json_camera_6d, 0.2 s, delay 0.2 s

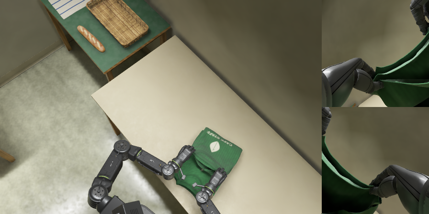R 325 345 1806, 48 -26 84, 39 -79 -47, 0, tips 11 33 105, 20 43 106, 4 44 108, -11 38 103, -23 40 92. L 182 246 1867, 52 -22 83, -44 76 47, 3, tips 16 -27 105, 17 -45 106, 3 -41 107, -11 -38 102, -23 -40 91. Base. Camera 2030, -4 -40 -92
{"right": {"position": [0.325, 0.345, 1.806], "rotation": [-0.787, -0.553, 0.274, 0.394, -0.792, -0.467], "gripper": 0.000, "thumb": [0.011, 0.033, 0.105], "index": [0.020, 0.043, 0.106], "middle": [0.004, 0.044, 0.108], "ring": [-0.011, 0.038, 0.103], "little": [-0.023, 0.040, 0.092]}, "left": {"position": [0.182, 0.246, 1.867], "rotation": [0.735, 0.607, -0.301, -0.438, 0.765, 0.473], "gripper": 0.003, "thumb": [0.016, -0.027, 0.105], "index": [0.017, -0.045, 0.106], "middle": [0.003, -0.041, 0.107], "ring": [-0.011, -0.038, 0.102], "little": [-0.023, -0.040, 0.091]}, "base": [0.000, 0.000, 0.000]}

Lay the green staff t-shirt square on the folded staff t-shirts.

{"right": {"position": [0.297, 0.400, 1.838], "rotation": [-0.792, -0.547, 0.271, 0.369, -0.782, -0.501], "gripper": 0.000, "thumb": [0.016, 0.058, 0.094], "index": [0.016, 0.030, 0.100], "middle": [0.004, 0.033, 0.102], "ring": [-0.011, 0.038, 0.102], "little": [-0.023, 0.040, 0.092]}, "left": {"position": [0.156, 0.293, 1.898], "rotation": [0.741, 0.605, -0.292, -0.410, 0.752, 0.516], "gripper": 0.000, "thumb": [0.016, -0.053, 0.096], "index": [0.016, -0.027, 0.098], "middle": [0.004, -0.033, 0.102], "ring": [-0.011, -0.038, 0.102], "little": [-0.023, -0.040, 0.091]}, "base": [0.000, 0.000, 0.000]}
